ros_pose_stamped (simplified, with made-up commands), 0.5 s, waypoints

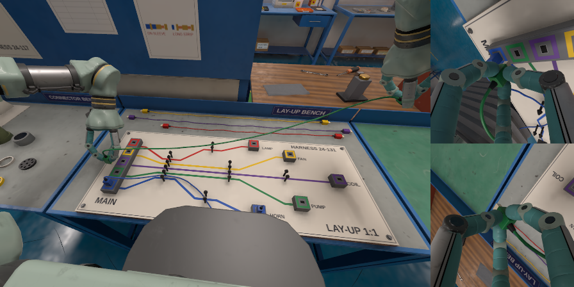R 492 -417 1117, 0 -56 -83, -1 83 -56, 9, tips 0 -8 144, 14 5 146, -14 4 146. L 376 375 927, -56 3 -83, 83 7 -56, 10, tips 0 10 144, 14 -5 145, -14 -5 145. Base. Camera 104 8 1340, 66 7 -75, 10 -99 0
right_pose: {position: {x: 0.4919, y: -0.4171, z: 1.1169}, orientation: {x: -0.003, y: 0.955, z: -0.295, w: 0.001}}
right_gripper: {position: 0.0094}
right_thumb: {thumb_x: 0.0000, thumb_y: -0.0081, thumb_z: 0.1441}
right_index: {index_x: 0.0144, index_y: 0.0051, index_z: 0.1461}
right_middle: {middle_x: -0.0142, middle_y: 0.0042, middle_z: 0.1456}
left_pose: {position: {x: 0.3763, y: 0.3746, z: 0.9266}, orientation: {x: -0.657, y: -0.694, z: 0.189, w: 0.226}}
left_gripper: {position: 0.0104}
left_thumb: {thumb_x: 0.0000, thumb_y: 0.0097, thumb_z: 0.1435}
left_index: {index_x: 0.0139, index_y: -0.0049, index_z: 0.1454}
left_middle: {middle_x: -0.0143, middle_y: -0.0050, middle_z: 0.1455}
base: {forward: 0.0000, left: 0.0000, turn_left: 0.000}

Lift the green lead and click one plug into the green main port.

right_pose: {position: {x: 0.4896, y: -0.4087, z: 1.1197}, orientation: {x: -0.003, y: 0.956, z: -0.294, w: 0.001}}
right_gripper: {position: 0.0000}
right_thumb: {thumb_x: 0.0000, thumb_y: -0.0012, thumb_z: 0.1407}
right_index: {index_x: -0.0028, index_y: -0.0020, index_z: 0.1370}
right_middle: {middle_x: 0.0023, middle_y: -0.0009, middle_z: 0.1374}
left_pose: {position: {x: 0.3695, y: 0.3736, z: 0.9035}, orientation: {x: -0.668, y: -0.677, z: 0.209, w: 0.229}}
left_gripper: {position: 0.0006}
left_thumb: {thumb_x: 0.0000, thumb_y: 0.0088, thumb_z: 0.1435}
left_index: {index_x: -0.0050, index_y: -0.0016, index_z: 0.1354}
left_middle: {middle_x: 0.0038, middle_y: -0.0017, middle_z: 0.1364}
base: {forward: 0.0000, left: 0.0002, turn_left: 0.001}
